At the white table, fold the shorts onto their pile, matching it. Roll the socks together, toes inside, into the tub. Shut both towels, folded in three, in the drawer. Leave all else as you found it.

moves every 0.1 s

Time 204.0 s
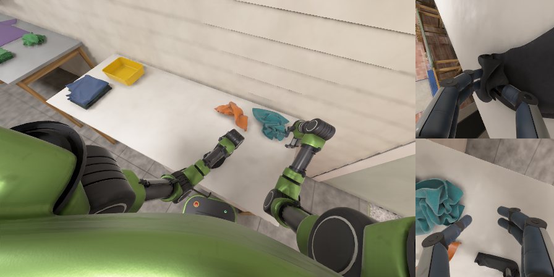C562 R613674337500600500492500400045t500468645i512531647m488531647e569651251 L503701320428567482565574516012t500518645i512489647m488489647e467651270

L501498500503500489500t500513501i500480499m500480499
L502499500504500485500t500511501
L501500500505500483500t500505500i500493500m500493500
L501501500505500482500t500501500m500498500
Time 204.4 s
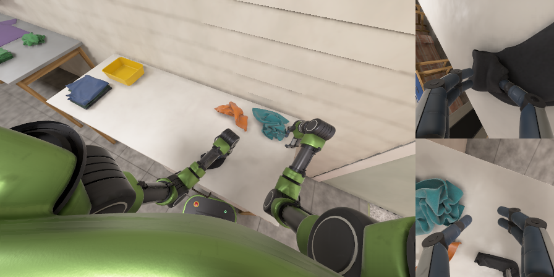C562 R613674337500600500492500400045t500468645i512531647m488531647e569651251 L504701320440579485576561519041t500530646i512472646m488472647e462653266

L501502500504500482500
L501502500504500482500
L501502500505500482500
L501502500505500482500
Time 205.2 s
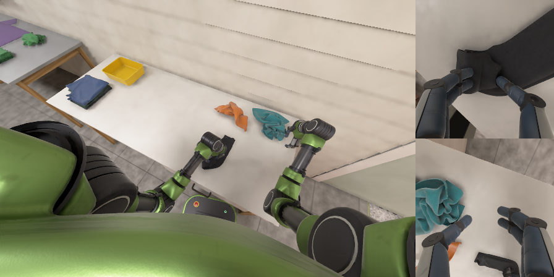C562 R613674337500600500492500400045t500468645i512531647m488531647e570651251 L506702321480598495595521524041t500529646i512472646m488472647e448655254

L500498500505500480500
L501497500505500481500
L500491499504500485500
L500484499503500489500
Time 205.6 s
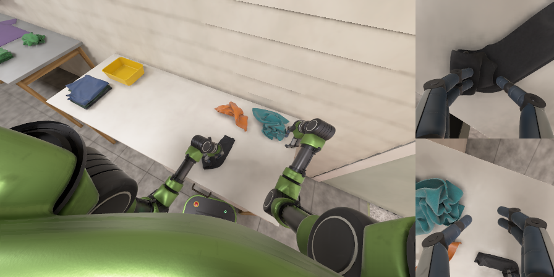C562 R613674337500600500492500400045t500468645i512531647m488531647e570651252 L507700321500600500597500524041t500529646i512472646m488472647e443655246

L499478499502500493500
L498477499502500495500
L494481498501500495500
L490486497501500495500
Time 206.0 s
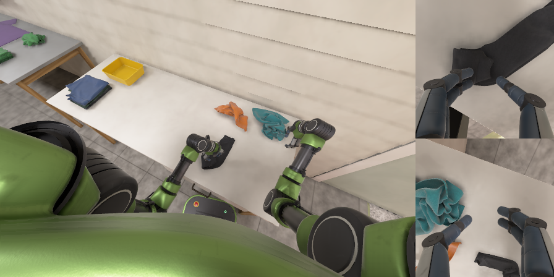C562 R613674337500600500492500400045t500468645i512531647m488531647e570651252 L507693321507600501597493524041t500529646i512472646m488472647e442654243

L486490496501500495500
L485492496501500495500
L489495496
hold
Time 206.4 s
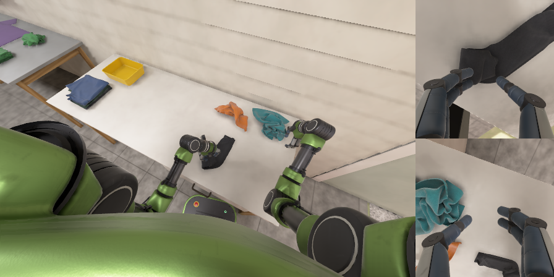C562 R614674337500600500492500400045t500468645i512531647m488531647e570651252 L503691320512599502596488524041t500529646i512472646m488472647e440654239

hold
hold
L496501499501500500500
L492502498501501500500
L486505496501502500500
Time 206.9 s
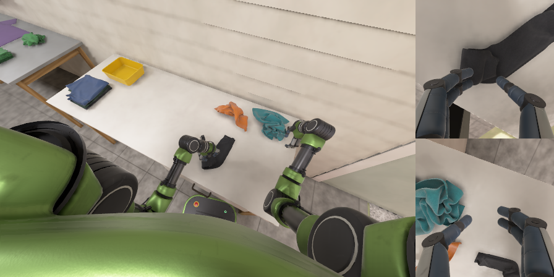C562 R613674337500600500492500400045t500468645i512531647m488531647e570651252 L502691320512599503596488524041t500529646i512472646m488472647e440653238

L482507495500503499500
L479509494500503499500
L479510495501503499500
L482513495501504499500
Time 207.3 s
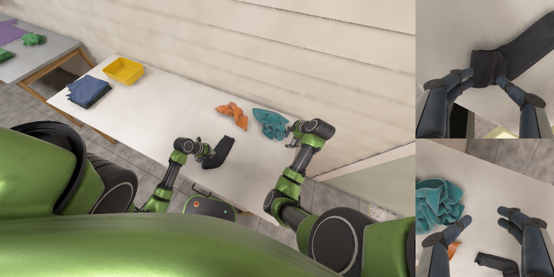C562 R613674337500600500492500400045t500468645i512531647m488531647e570651252 L495694318513599503597487521041t500529646i512472646m488472647e440652233

L485516496501505500500
L491519497
L496521498500502500500
L500519499
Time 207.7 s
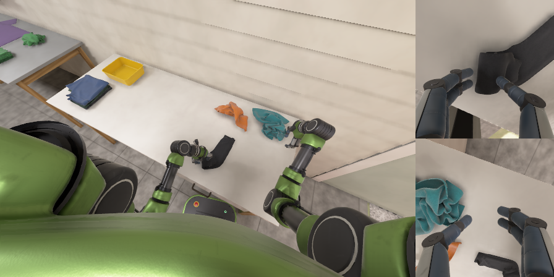C562 R614674337500600500492500400045t500468645i512531647m488531647e570651252 L492700317513599503598486516041t500529646i512472646m488472647e440652231

L501515499
L501509500
hold
hold
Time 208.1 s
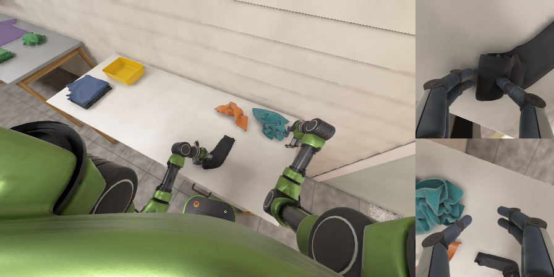C562 R614674337500600500492500400045t500468645i512531647m488531647e570651252 L492704318514599503598486516041t500529646i512472646m488472647e440652231

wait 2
L500500499
L500501499
hold
L500502499
L500502499
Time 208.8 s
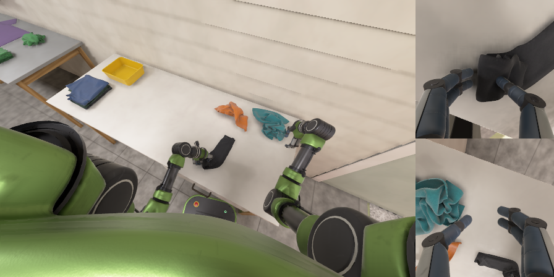C562 R613674337500600500492500400045t500468645i512531647m488531647e570651252 L492705318514599503598486516040t500529646i512472646m488472647e440652231

L500502499
L500502499
hold
hold
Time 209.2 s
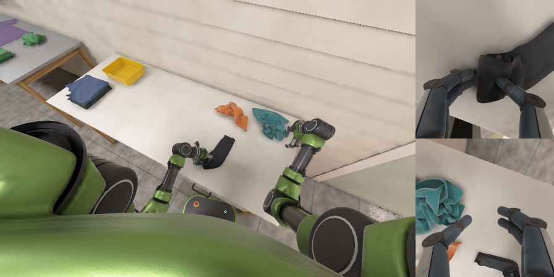C562 R614674337500600500492500400045t500468645i512531647m488531647e570651252 L493705317514599503598486516040t500529645i512472646m488472647e440652231

hold
Lt500496500i500504500m500504500
L500500500t500495500i500505500m500505500
L501500500t500495500m500505500
L502500500t500495500i500505500m500505500
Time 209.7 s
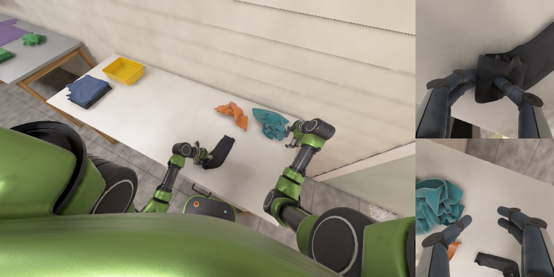C562 R613674337500600500492500400045t500468645i512531647m488531647e570651252 L493705318514599503598486516032t500525645i512476646m488476647e440652231

L503500500t500495500i500505500m500505500
L503500500t500495500i500505500m500505500
Lt500495500i500505500m500505500
L502501500t500495500i500505500m500505500
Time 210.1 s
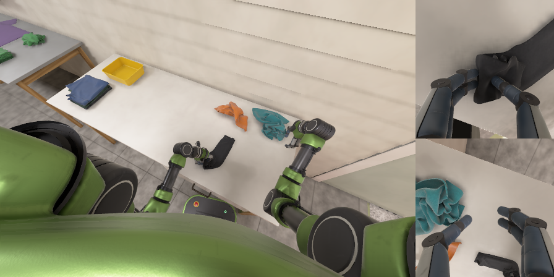C562 R613674337500600500492500400045t500468645i512531647m488531647e570651252 L494705318514599503598486516023t500521646i512481646m488481647e440652232

L502501500t500495500i500505500m500505500
L503501500t500494500i500505500m500505500
Lt500494500i500505500m500505500
L502501499t500494500i500505500m500506500
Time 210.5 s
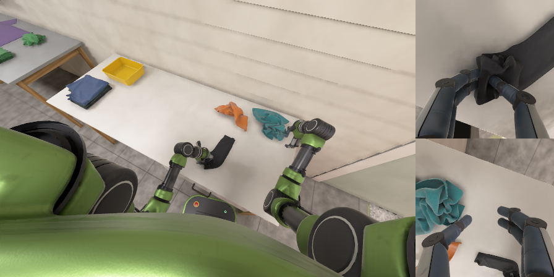C562 R613674337500600500492500400045t500468645i512531647m488531647e570651252 L495705318514599503598486516012t500515646i512487647m488487647e440652233

L502501499t500494500i500505500m500506500
Lt500499500i500505500m500506500
Lt500500499i500506500m500507499
Li500506500m500507499
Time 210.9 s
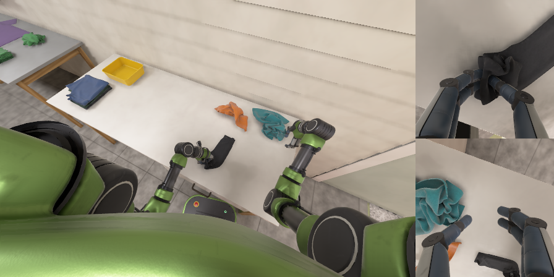C562 R613674337500600500492500400045t500468645i512531647m488531647e570651252 L496705318514599503598486516006t500514646i512491647m488491648e440652233

Li500506499m500507499
Li500507499m500507499
Li500504499m500505499
Lt500494498i500504498m500505497
Lt500489496i500507496m500508496
Lt500487495i500509496m500510495
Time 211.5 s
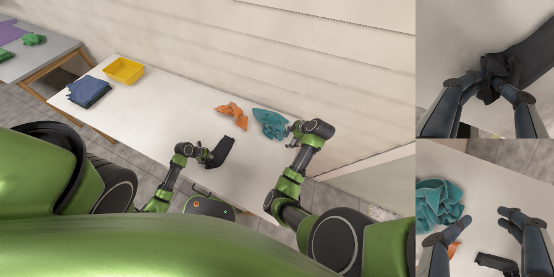C562 R614674337500600500492500400045t500468645i512531647m488531647e570651252 L496705318514599503598486516003t500516646i512495647m488495647e440652233

L500501500t500487495
hold
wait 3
L500498500500500502500
L501495500499499504500
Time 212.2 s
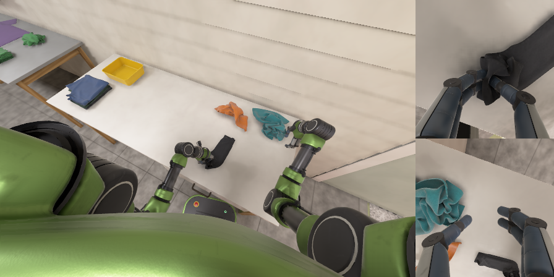C562 R614674337500600500492500400045t500468645i512531647m488531647e570651252 L496705318513599503598486516002t500515645i512496647m488495647e440652233

L502490500498498508500
L503487501498497510500
L504484501497497513500
L505484501497496514500
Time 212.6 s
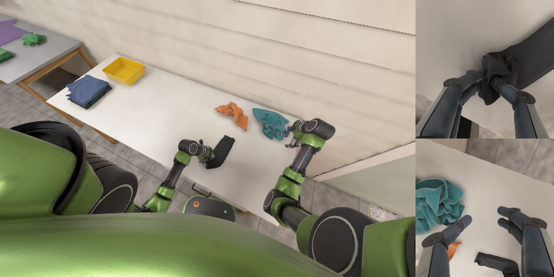C562 R614674337500600500492500400045t500468645i512531647m488531647e570651252 L496702318505600501598495518002t500514645i512496647m488495647e440653237

L506485502496496516500
L506488502496495517500
L506490502495495518500
L506491502495495519500
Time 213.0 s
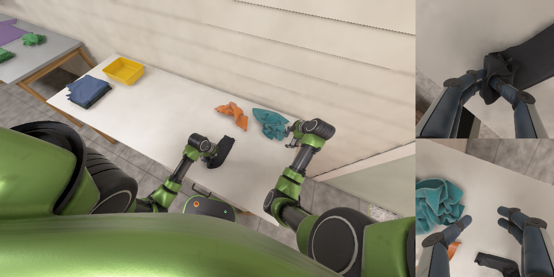C562 R613674337500600500492500400045t500468645i512531647m488531647e570651252 L498698319486599496596514523002t500514645i512495647m488495647e443655246

L507492503495495519500
L507494503495494519500
L508496503494494518500
L509498503494493517500
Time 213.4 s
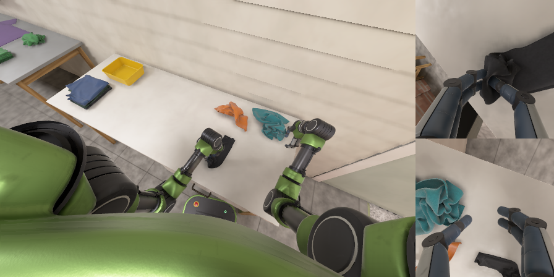C562 R613674337500600500492500400045t500468645i512531647m488531647e570651251 L500695320463592488588539528001t500514645i512495647m488495647e451655257

L510501505494492517500
L512503506494491516500
L513504507493491516500
L514505507493491515500
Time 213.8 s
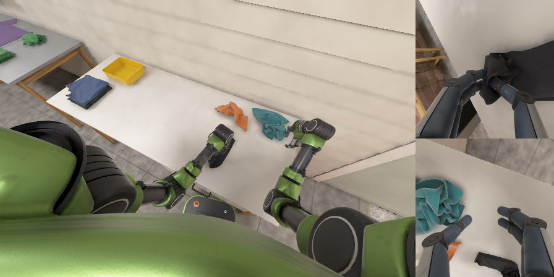C562 R613674337500600500492500400045t500468645i512531647m488531647e570651251 L503696322448582477575557532001t500513645i512495647m488495647e460653266

L513506506493492515500
L512507506494492514500
L512508506494493512500
L511509505494493511500
